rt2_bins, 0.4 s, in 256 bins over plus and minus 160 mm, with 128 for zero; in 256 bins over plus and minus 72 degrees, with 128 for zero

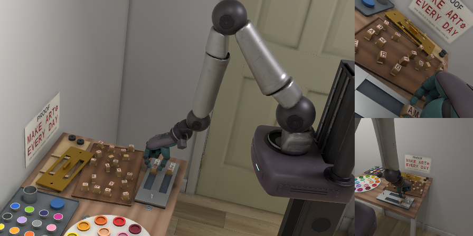R 448 -89 40, 1 -1 -100, 98 -22 1, 12, tips 15 28 124, 15 65 125, 7 45 65, -10 42 58, -22 41 53. Base. Camera 533 1216 1005, -9 -86 -51, -99 2 14

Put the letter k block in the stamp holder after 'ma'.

0 159 86 141 128 128 135 222 128 128 128 128 128 128 128 127 132 128 126 131 128 127 130 128 128 128
